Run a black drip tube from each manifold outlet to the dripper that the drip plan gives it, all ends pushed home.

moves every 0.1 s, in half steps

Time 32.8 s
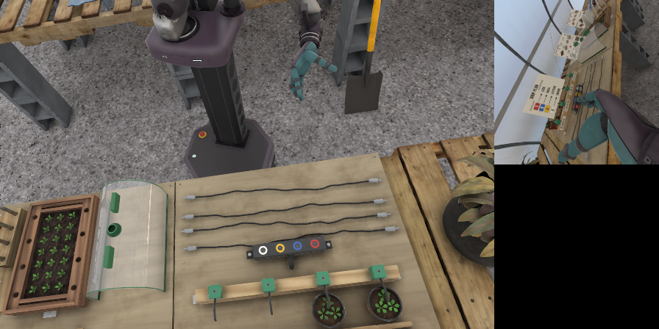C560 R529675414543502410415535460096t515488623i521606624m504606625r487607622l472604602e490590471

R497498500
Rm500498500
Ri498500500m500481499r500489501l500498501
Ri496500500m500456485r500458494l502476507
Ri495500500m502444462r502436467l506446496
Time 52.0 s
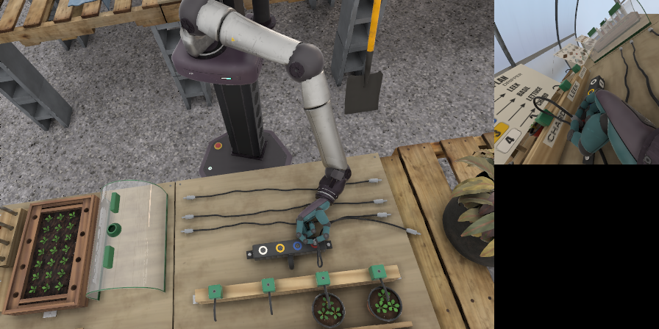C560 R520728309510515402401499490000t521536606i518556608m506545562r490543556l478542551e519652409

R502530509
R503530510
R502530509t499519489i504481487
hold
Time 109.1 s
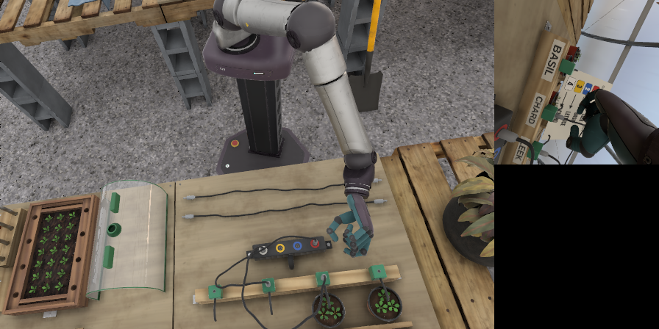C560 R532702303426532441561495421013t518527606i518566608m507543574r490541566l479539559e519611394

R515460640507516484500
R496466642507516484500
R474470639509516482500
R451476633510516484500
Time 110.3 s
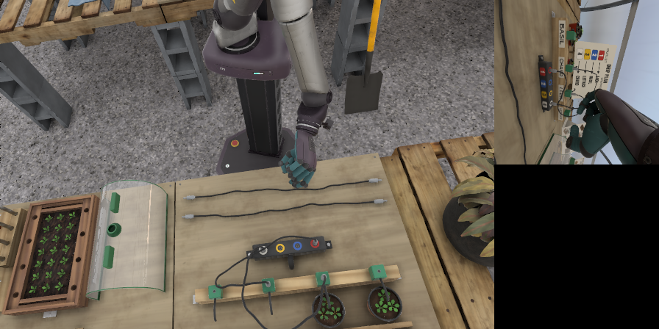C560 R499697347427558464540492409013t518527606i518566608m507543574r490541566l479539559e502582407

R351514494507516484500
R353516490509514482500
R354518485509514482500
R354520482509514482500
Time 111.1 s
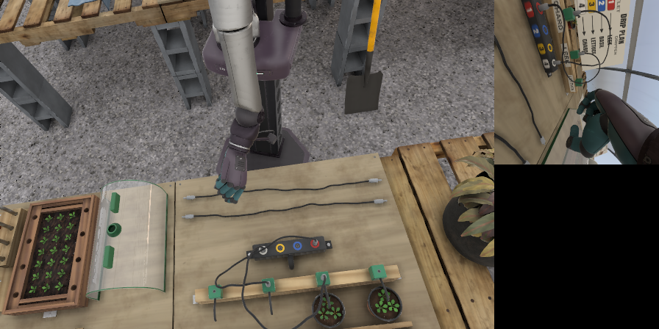C560 R457703343434573479525495403013t518527606i518566608m507543574r490541566l479539559e476580402

R363548477506514482500
R369558478506514482500
R379576484507514484500
R393588489507514484500
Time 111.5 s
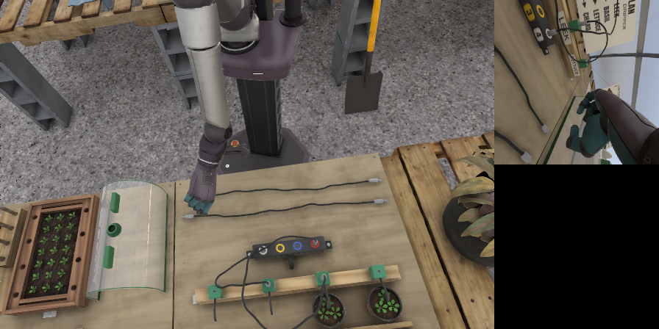C560 R434713339441580488516497401013t518527606i518566608m507543574r490541566l479539559e461586397

R419596496506512485500
R445594498506510488500
R470582501504506492500
R484564503502504493500
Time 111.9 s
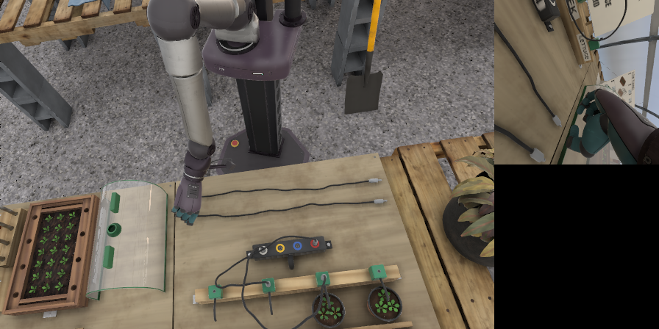C560 R423728338446584495510500400013t518527606i518566608m507543574r490541566l479539559e451597390

R493540503
R497522503
R498508501
hold
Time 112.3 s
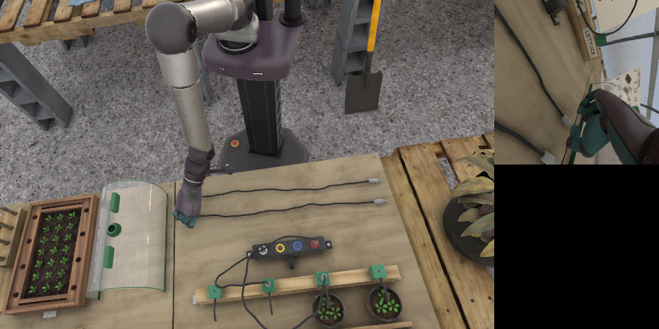C560 R423733338448585495509500400013t518527606i518566608m507543574r490541566l479539559e448602388

hold
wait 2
R504514505498506501500e502514490
R505528506498510501500t500505500i500495500
R507540505498510501500
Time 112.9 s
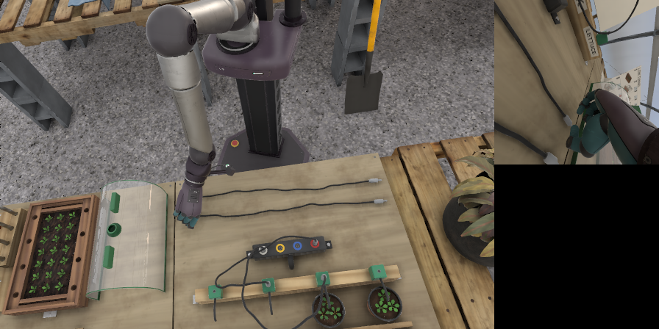C560 R423735339447585496507500400012t518528606i518566608m507543574r490541566l479539559e449603387

R504540505i500495500
R503530503500504500500i501495500
Rt500501500i501495500
Rt500501500i501495500
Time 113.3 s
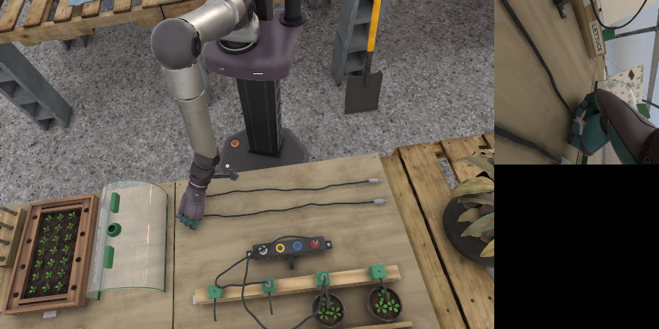C560 R423740339447585497504499400004t518532606i518560608m507543574r490541566l479539559e449608385

Rt500503500i500495500
Rt500504500i500495500
R499504506t500500499i500499499
Rt501503498i501497498m500500499r500500499l500500499
Rt501505497i501495497m500500497r500500497l500500497
Rl501500497
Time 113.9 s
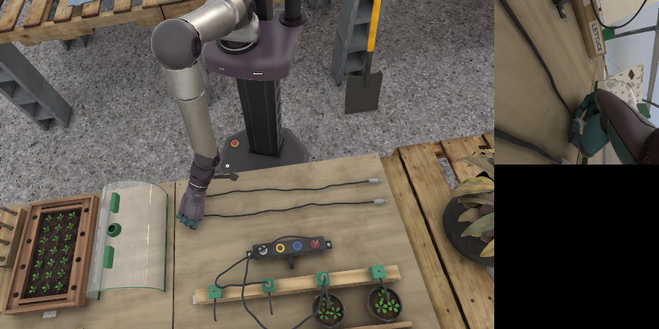C560 R424740338447585498503499400002t518534606i519557607m507543573r490541565l479539559e449608385

Ri501494498m500500497r500500497
R498500504t501507497i502492497m500500497r500500497l501501498
R499482506499502498500t502513493i503487493m500500497l500500498
R501460504496504495500t502517490i503483490m500500497r500500497l500500498
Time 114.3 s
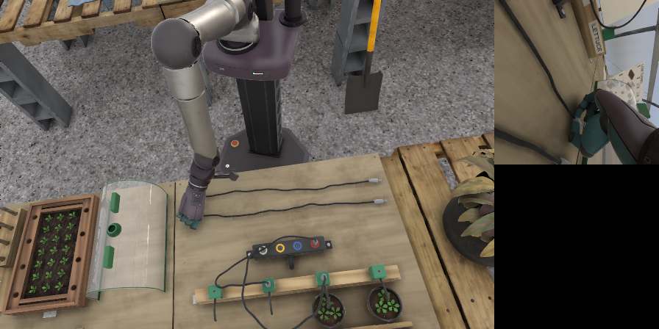C560 R424740339447585498503499400001t518534606i519557608m507544569r490541561l479540555e449608385

R506434501490508488500t502516491i503485490m500500497l500500498
R513418500484512480500t501513494i503488494m500500497r500501497l500501498
R523418497479516474500t500509496i501492496m500500497l500501498
R533424494475520469500m500500497r500501497l500501498
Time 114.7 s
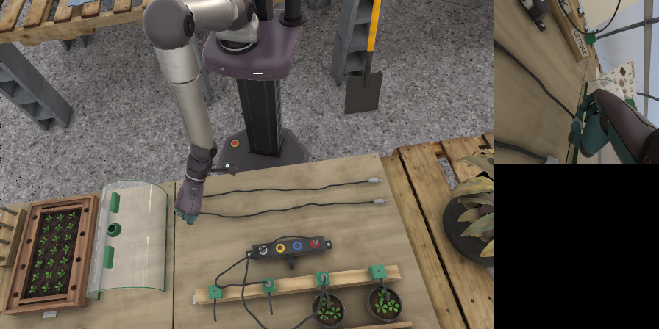C560 R425731338453588495499494400001t518534606i518556608m507544565r490541558l478540553e447598391

R542432489472520466500i502492495m500501498r500501498
R548438487472522466500l500501499
R553444486473522463500e474472534
R558450486473522463500e476480527
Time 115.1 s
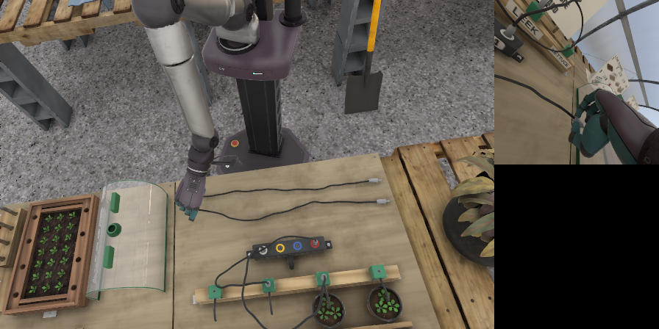C560 R432721336468594486485481403001t517535606i519556608m507544563r490542556l478541551e444592397

R561454484471522464500e476488522
R564460484471522464500
R566462483471522464500
R566466483472522466500
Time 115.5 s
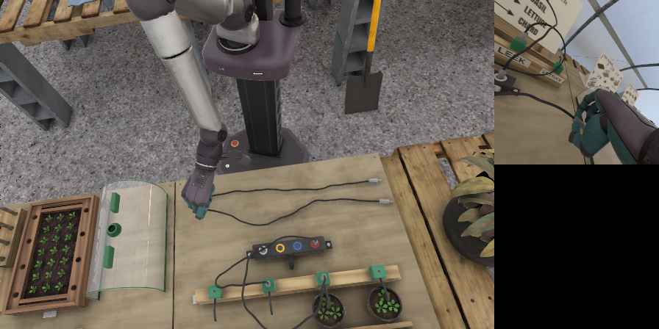C560 R442714333484595475469471410001t517535606i519556608m507545563r490542556l478542551e440590400

R569470483472522466500
R569474483472522466500
R570478482471522464500
R571482483471522464500
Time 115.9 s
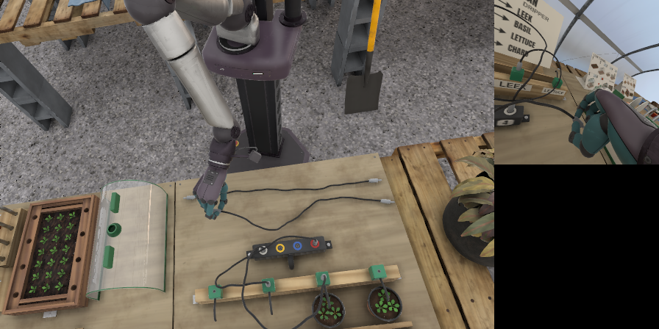C560 R453709329497592462453465419001t517535606i519556608m507545563r490542556l478542551e440592399

R573486482471522464500
R575488481471522464500
R575494481471522464500
R576498482471522464500e504562458
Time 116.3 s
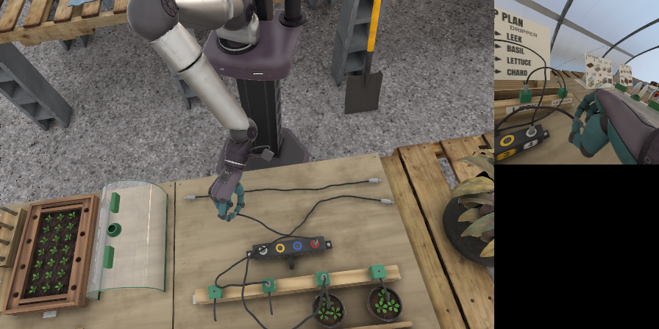C560 R467707325510583446435464433001t517535606i519556608m507545563r490542556l478542551e440598394

R575500481471522464500
R575502481471522464500
R575506481471522464500
R575510481471522464500
